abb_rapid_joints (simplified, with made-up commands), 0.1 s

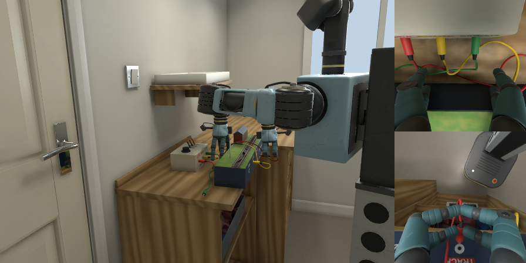R joints 92 56 -106 131 -94 82 141, 330 -176 29, -9 -4 -99, -41 91 0, 0, tips 19 -4 110, 19 6 110, -19 11 107, -19 -10 107. L joints 92 -1 -101 63 -83 81 -5, 506 -54 51, 0 0 -100, 38 -93 0, 112, tips 19 66 131, 19 -66 131, -19 -66 131, -19 66 131. Torso joints 627. Base. Camera -220 918 418, 65 -73 -21, -75 -66 -3
T_ROB_R: MoveAbsJ [92.4,55.7,-106.3,130.8,-93.9,81.9,140.9], v10, fine, tool0;
T_ROB_R: g_MoveTo 0.0;
T_ROB_R: Set_thumb [18.6,-4.0,110.4];
T_ROB_R: Set_index [18.6,5.6,110.0];
T_ROB_R: Set_middle [-18.6,10.7,107.2];
T_ROB_R: Set_ring [-18.6,-9.7,107.3];
T_ROB_L: MoveAbsJ [91.7,-1.3,-101.2,62.7,-83.5,80.8,-4.6], v10, fine, tool0;
T_ROB_L: g_MoveTo 111.7;
T_ROB_L: Set_thumb [18.9,66.1,131.0];
T_ROB_L: Set_index [18.6,-65.8,131.0];
T_ROB_L: Set_middle [-18.6,-66.2,131.2];
T_ROB_L: Set_ring [-18.6,66.3,131.2];
Set_torso [627.1];
Set_base [0.0,0.0,0.0];

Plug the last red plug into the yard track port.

T_ROB_R: MoveAbsJ [92.3,52.6,-105.9,126.7,-91.9,83.3,135.2], v200, fine, tool0;
T_ROB_R: Set_thumb [18.6,14.5,88.8];
T_ROB_R: Set_index [18.6,-19.3,79.1];
T_ROB_R: Set_middle [-18.6,-11.2,83.3];
T_ROB_R: Set_ring [-18.6,12.0,83.4];
T_ROB_L: MoveAbsJ [91.9,-0.8,-101.2,64.7,-83.6,80.7,-3.0], v80, fine, tool0;
T_ROB_L: Set_thumb [18.8,66.1,131.1];
T_ROB_L: Set_index [18.6,-65.7,131.5];
T_ROB_L: Set_middle [-18.6,-65.3,131.2];
T_ROB_L: Set_ring [-18.6,66.2,131.3];
Set_base [-0.1,-0.3,0.0];
